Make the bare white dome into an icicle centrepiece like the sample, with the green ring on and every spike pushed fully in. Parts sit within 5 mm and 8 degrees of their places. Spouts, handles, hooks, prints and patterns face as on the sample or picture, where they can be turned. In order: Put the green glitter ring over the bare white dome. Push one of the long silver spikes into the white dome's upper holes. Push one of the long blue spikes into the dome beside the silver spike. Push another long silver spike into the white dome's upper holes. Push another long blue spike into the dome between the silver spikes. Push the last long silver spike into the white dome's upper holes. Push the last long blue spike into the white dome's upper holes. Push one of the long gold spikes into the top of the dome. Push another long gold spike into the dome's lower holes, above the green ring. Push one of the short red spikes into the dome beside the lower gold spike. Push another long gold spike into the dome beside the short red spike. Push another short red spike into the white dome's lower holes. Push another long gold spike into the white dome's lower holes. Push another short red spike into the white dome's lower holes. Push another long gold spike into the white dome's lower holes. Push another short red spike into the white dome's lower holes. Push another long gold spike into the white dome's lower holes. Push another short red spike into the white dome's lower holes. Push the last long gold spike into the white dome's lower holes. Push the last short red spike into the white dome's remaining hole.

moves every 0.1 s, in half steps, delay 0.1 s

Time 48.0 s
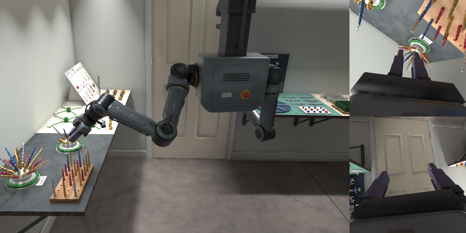C523 R594673734478563575405503470094e634677616 L379661549432573508525533409023e492638527

L543530400487490489500
L546532404487488487500
L548534403488488482500
L549538405488486476500
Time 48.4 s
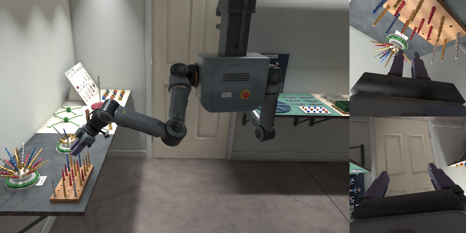C523 R594673734478563575405503470094e633677616 L389668527440580495536521409023e500634523

L547542408488486474500
L540550413488486472500
L534560421490486474500
L512568442492490481500
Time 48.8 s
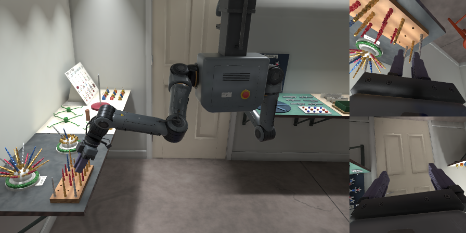C523 R594673734478563575405503470094e633677616 L398679508458589482548505412023e499628520

L492570463493494489500e471526517
L481560480e471542525
L479548488e477542526
L484532493e484532522
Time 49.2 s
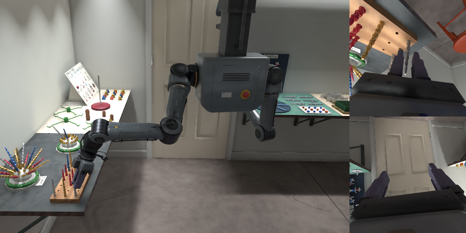C523 R594673734479563575405503470094e634677616 L395691502463591479550500414023e495632523

L491520496e491522514
L495510497e495510507
hold
hold
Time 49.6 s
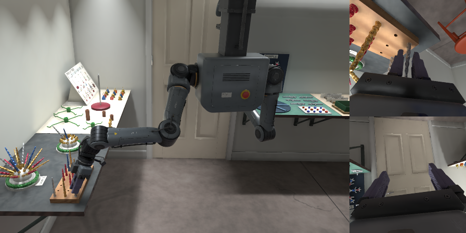C523 R594673734479563575405503470094e634677616 L393695501463590479550500414023e493637526

hold
L500500500500500500477
hold
hold
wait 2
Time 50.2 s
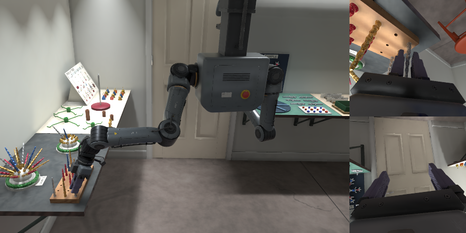C523 R594673734479563575405503470094e634677616 L393695501463590479550500414011e493637526

hold
hold
hold
L500484502
L500466502
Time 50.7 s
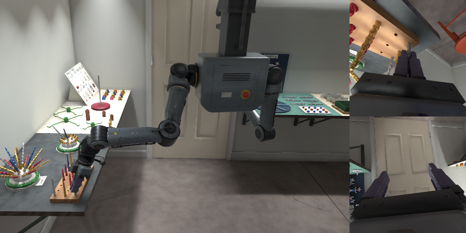C523 R594673734479563575405503470094e634677616 L393694501463590479550500414010e493637526

L492444510495502503500
L482432522490506508500
L464432543487508515500
L450438560486510521500e498518511
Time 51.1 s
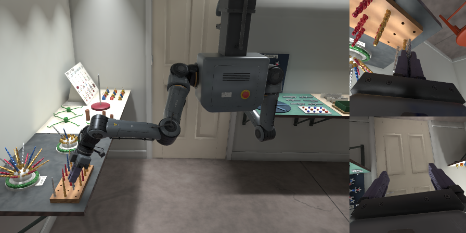C523 R594673734479563575405503470094e634677616 L389681506456586474547498412010e493635525

L441450575485510524500e490544531
L438458581487508523500e487544532
L439466583486506521500
L439472583487506517500
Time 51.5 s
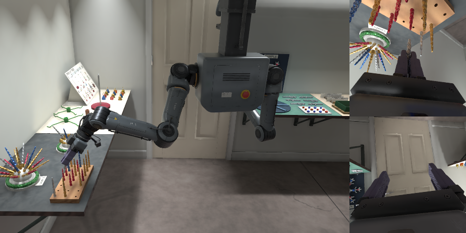C523 R594673734479563575405503470094e634677616 L376671523441574469542496409010e489642530

L440476587489508515500
L442480589489508513500
L446484590488506509500
L449486591489504505500e439486514
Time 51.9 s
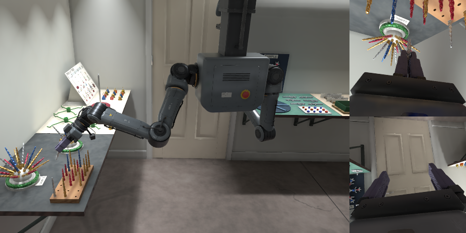C523 R594673734479563575405503470094e634677616 L364666543433566466538491408010e480642533

L451488593488504503500
L453490594490504500500
L458494595491504498500
L463494599491502496500
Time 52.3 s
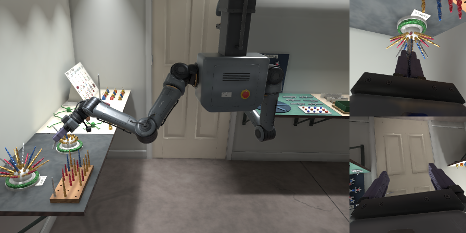C523 R594673734479563575405503470094e634677616 L354664564431563463535484408010e465640541

L466498598490500492500
L469500599490500490500
L474502602491500488500
L478504603493500485500
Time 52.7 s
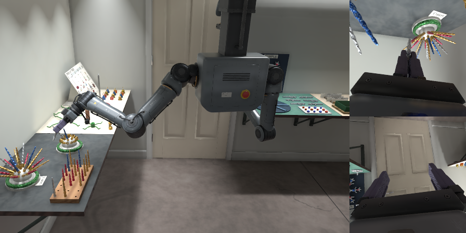C523 R594673734479563575405503470094e634677616 L348664586436564458534475410010e450643558

L482506602492500483500
L488508603492498481500
L494512604494496481500e455490610
L498514603495496479500
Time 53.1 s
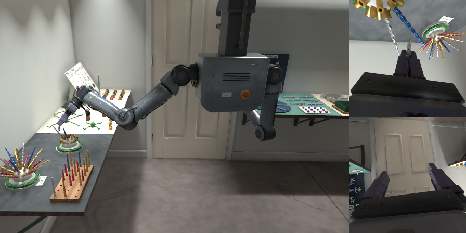C523 R594673734479563575405503470094e634677616 L345666609446570453532465412010e440642581

L503516598495496477500
L510522592493496477500
L512524573494496481500
L514526552494498483500
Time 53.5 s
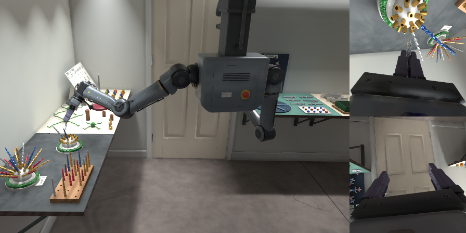C523 R594673735479563575405503470094e634677616 L347670628460575447528455415010e435637601

L510526525495500489500
L505524503497502495500
L503516495
L502506498500500500500
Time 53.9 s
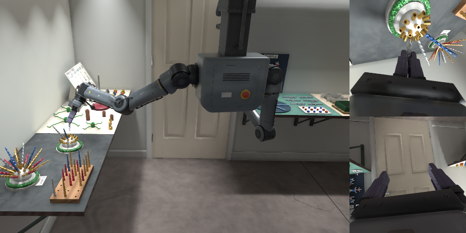C523 R594673734479563575405503470094e634677616 L348675630464575445525451417010e434636605

L500500500
hold
L500500498
L499508496
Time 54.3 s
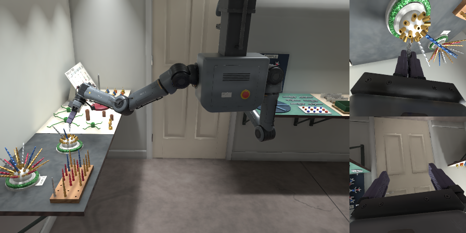C523 R594673734479563575405503470094e634677616 L348675630464575445525451417010e434636605

L499512494
L500514492
L502512491
L503510493
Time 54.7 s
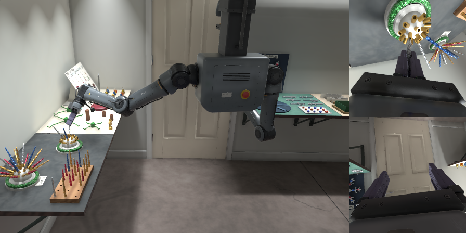C523 R594673734478563575405503470094e634677616 L348678629464575445525451417010e435637603

L503510495
L502518491
L503526487
L505526487
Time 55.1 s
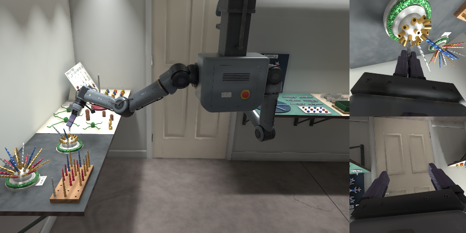C523 R594673735478563575405503470094e634677616 L349680628464575445525451417010e435638602

L506522490502500498500
L505516493
L505514495
hold
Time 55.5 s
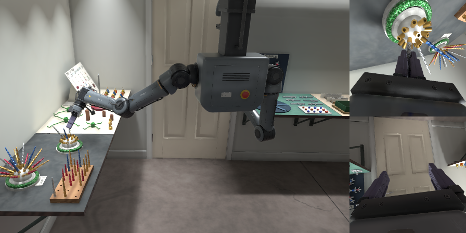C523 R594673735478563575405503470094e634677616 L349681627464575445525451417010e436638601

hold
L503508497500500500513
L500502498
hold
L500502498
hold
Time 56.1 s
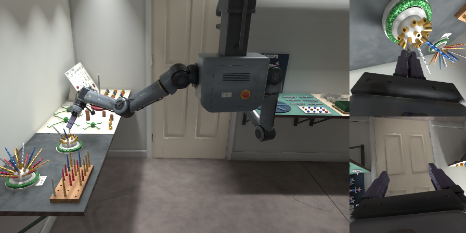C523 R594673734479563575405503470094e634677616 L349681627464575445525451417018e435638602

hold
hold
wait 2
L508494507503496503500
L517492513506492507500
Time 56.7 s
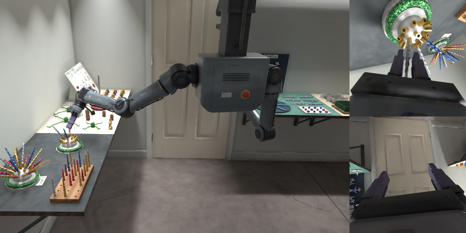C523 R594673734479563575405503470094e634677616 L349681627464575445526451417023e436638602

L538504506509490514500
L556520494513488524500
L567532469515486529500
L567534444517484529500
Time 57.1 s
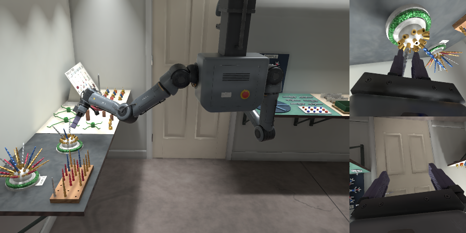C523 R594673734479563575405503470094e634677616 L358683627458575448538463415023e445650592

L559524423516482525500
L549510409517476521500e563532416
L541500401516472517500e563528433
L539496397515470513500e562524447
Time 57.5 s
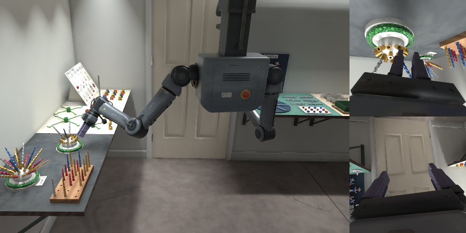C523 R594673734478563575405503470094e633677616 L370687609452573451557483419023e459658573

L537494398516470507500
L537492398515470503500
L534496396513470501500
L534502396513470501500
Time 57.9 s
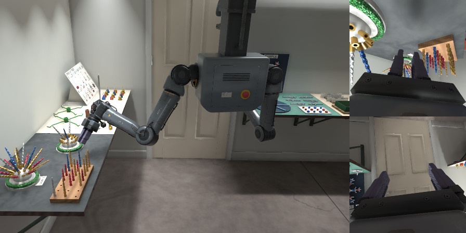C523 R594673734478563575405503470094e633677616 L378686586460577450574495433023e472663566

L529512401512472499500
L523522409510476498500
L509530428506484499500
L498532447504492499500
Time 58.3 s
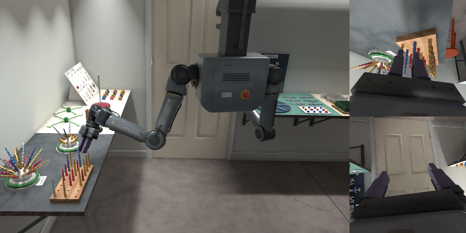C523 R594673734478563575405503470094e633677616 L384689565470581450586500449023e480665563

L492528465
L492522481500498502500
L496512493
L500504498
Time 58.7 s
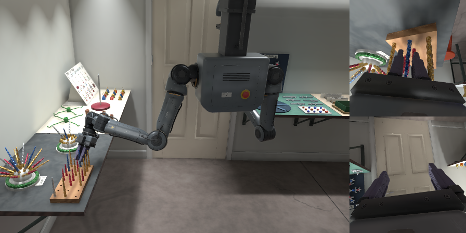C523 R594673734478563575405503470094e634677616 L382695558471582450587501451023e481664559

hold
hold
L500500500500500498477
hold
hold
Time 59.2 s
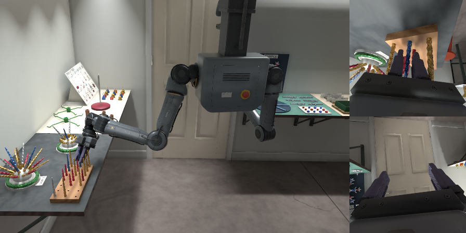C523 R594673734479563575405503470094e634677616 L382695558472582450587500451023e481664560

hold
hold
hold
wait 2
L500484500
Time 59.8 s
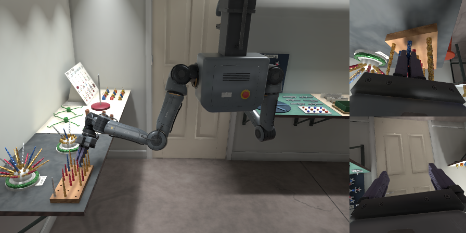C523 R594673734479563575405503470094e634677616 L382695558472582450587500451010e481664560

L499466504500502500500
L492458528500512500500
L484456557498522498500e478510538
L475456581497528495500
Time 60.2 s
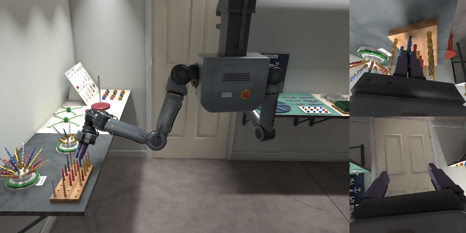C523 R594673734479563575405503470094e634677616 L381688562469582452584500446010e478666565

L468458593496532493500
L460460595498534492500
L455464594498532490500
L449470593497530488500
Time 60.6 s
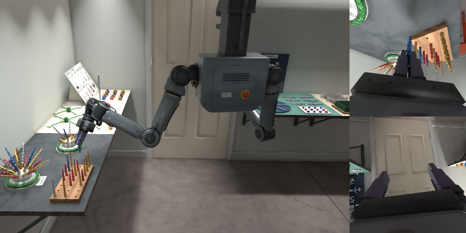C523 R594673734479563575405503470094e634677616 L374679582463583458568494427010e468665577

L444474590499528486500
L437476586498526482500
L430482583498524480500
L425488576497522478500
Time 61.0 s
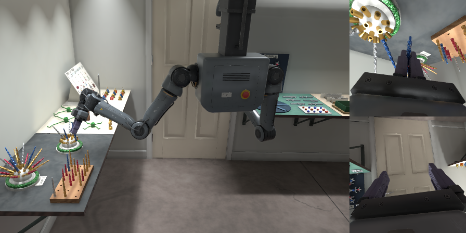C523 R594673734479563575405503470094e634677616 L361674602465586464551485415010e452656590

L422492571499520478500
L423498560499518476500
L428506553499516476500
L439510540499516478500
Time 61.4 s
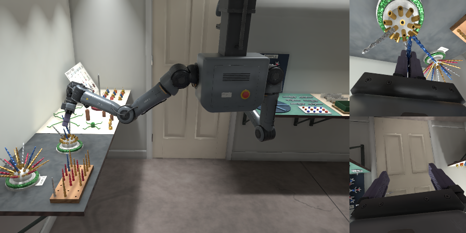C523 R594673734479563575405503470094e634677616 L345673617477591466534474410010e434635602

L453514527500514480500
L470516511498512484500
L488516501500510490500e488460521
L498512500499506494500e499490513
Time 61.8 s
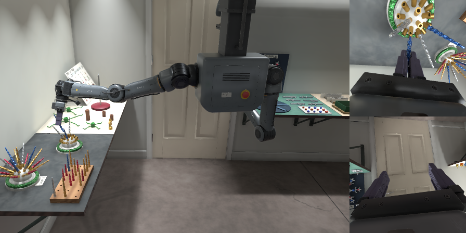C523 R594673734479563575405503470094e634677616 L336675621487593466521469407010e427618609

L502508500500502498500
hold
hold
L502506500
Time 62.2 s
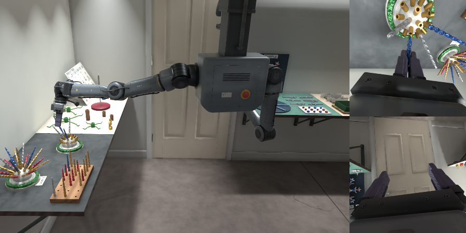C523 R594673734479563575405503470094e634677616 L336676621488593466519469407010e427618610

L506512499
L508514498
L507512496
L505510497
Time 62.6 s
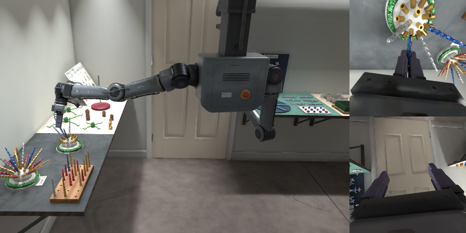C523 R594673734479563575405503470094e634677616 L337679621488593466519469407010e427621608

L505510497
L509518496
L513526495
L516526497
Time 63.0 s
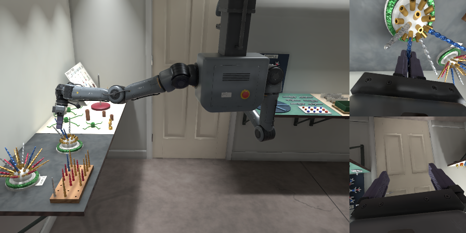C523 R594673734478563575405503470094e634677616 L338681620488593466519469407010e429624607

L514524499
hold
L510516500502500498500
hold
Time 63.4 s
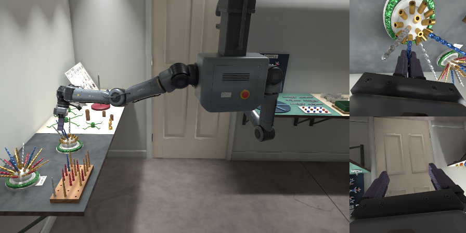C523 R593673734478563575405503470094e634677616 L339682620487593466519469407010e429626606

hold
L504510501500500498513
L500504500
L500502500
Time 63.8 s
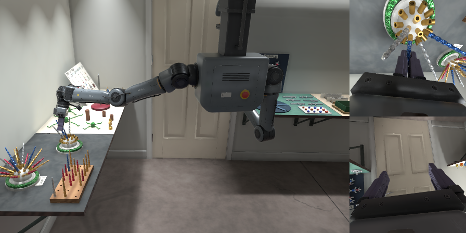C523 R594673734478563575405503470094e634677616 L339682620488593466519468407010e429624607

hold
hold
hold
hold
